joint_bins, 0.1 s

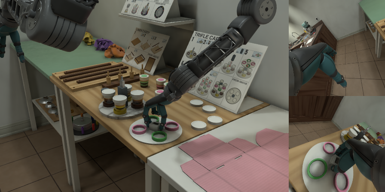R joints -24 19 -51 88 -52 -50 88, 190 -79 26, 0 1 -100, 100 -9 -1, 34, tips 15 20 125, 24 70 126, 6 70 125, -10 40 66. L joints 28 15 -32 82 9 -66 31, 632 148 282, 0 0 -100, -100 0 0, 96, tips 15 12 123, 21 -106 124, 4 -106 125, -13 -107 122. Torso joints 768. Base. Camera -246 750 551, 46 -79 -40, -87 -50 -1

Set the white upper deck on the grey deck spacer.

128 128 128 128 128 128 128 45 130 135 124 128 124 126 127 124 125 128 128 128 128 128 128 128 128 128 128 255 128 128 128 128 128 128 128 128 128 128 128 128 128 128 128 128
